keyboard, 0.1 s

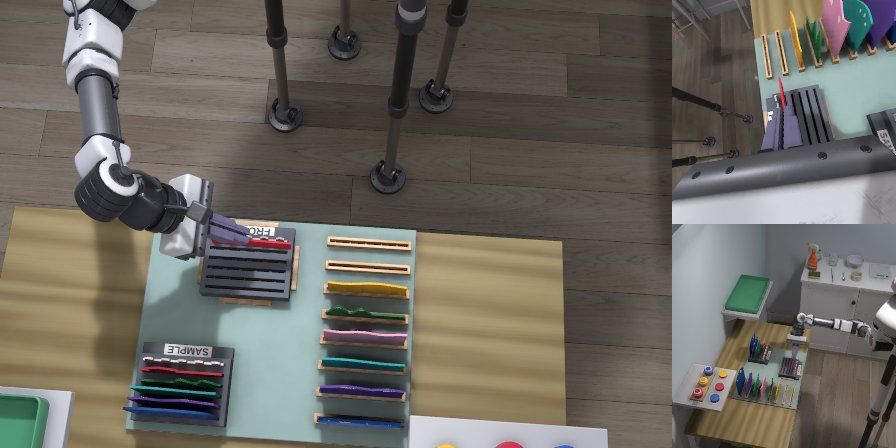R -148 1113 343, 69 72 -5, -7 0 -100, 3. Base. Camera 1234, 0 95 31, 100 0 0

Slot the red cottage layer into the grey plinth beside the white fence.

> a1 f4 x3
